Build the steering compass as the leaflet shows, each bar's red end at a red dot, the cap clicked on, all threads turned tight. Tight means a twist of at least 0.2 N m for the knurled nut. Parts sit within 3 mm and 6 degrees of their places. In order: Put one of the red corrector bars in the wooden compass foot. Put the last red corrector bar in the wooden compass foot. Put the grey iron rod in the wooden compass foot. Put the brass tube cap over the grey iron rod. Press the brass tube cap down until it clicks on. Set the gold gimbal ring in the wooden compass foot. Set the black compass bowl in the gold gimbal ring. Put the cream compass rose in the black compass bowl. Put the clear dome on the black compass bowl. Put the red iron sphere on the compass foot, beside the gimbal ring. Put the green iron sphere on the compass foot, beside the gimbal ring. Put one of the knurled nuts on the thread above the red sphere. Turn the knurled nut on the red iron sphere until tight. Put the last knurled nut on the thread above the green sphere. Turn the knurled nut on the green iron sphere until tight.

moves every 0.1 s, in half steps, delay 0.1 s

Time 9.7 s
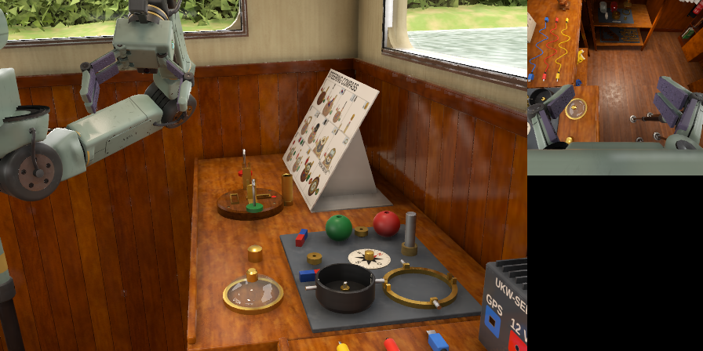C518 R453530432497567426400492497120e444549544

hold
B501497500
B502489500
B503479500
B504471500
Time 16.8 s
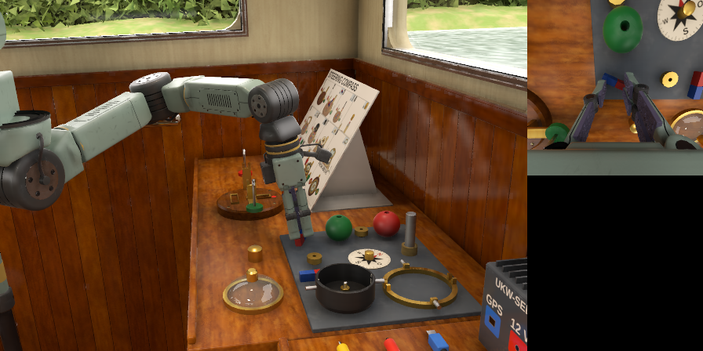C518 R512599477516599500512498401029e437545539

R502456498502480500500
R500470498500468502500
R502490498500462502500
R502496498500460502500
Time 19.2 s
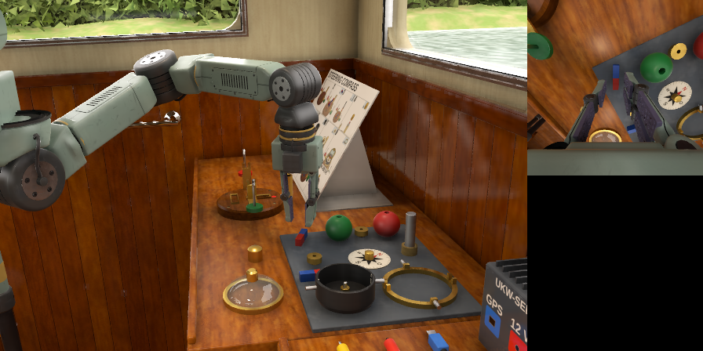C518 R513592476502600507595500470029e443532530

R504524504
R504532504500502500500
R502532502
R500526500
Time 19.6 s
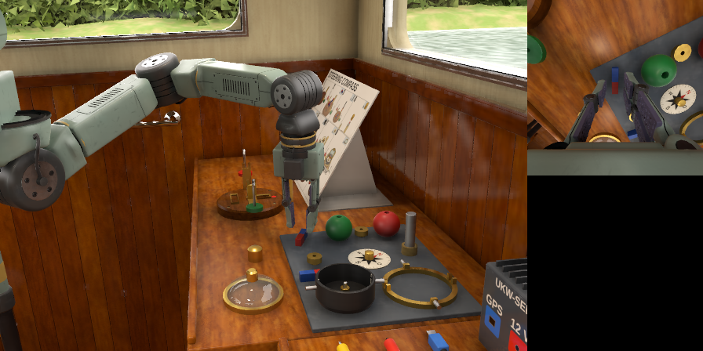C518 R514596477502600507595500469029e443534531

R500518500
R500512500
hold
hold
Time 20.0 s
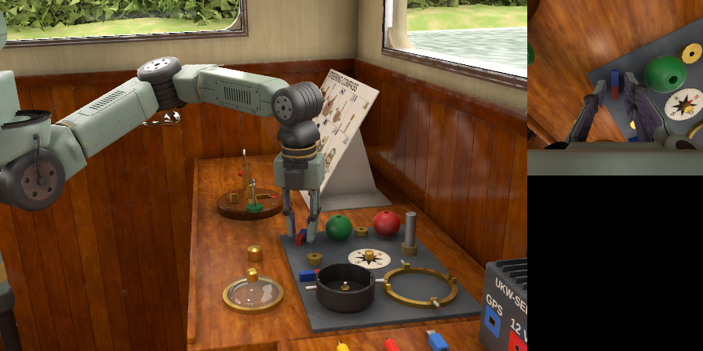C518 R514601477502600507595500468028e444536531

hold
R500500500500500498472
hold
hold
hold
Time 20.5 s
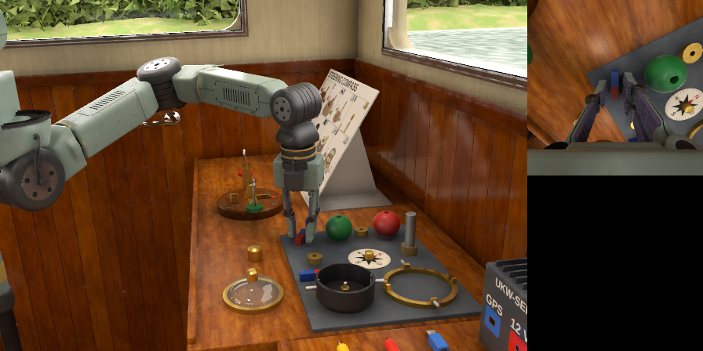C518 R514601477503600507595499468021e444536532

hold
hold
hold
hold
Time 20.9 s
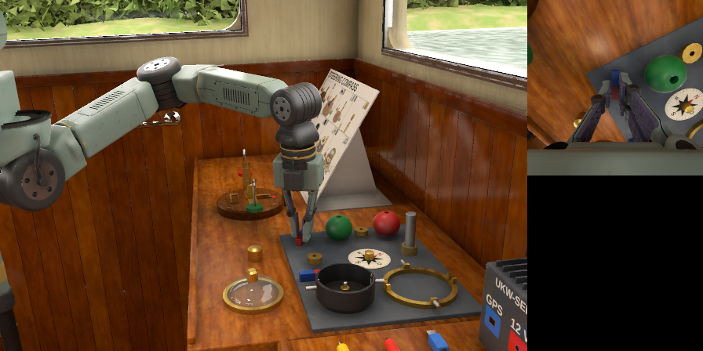C518 R514601477503600507595499468012e444536532

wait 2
R500492500
R500480500
R500454500
R500430502500502502500
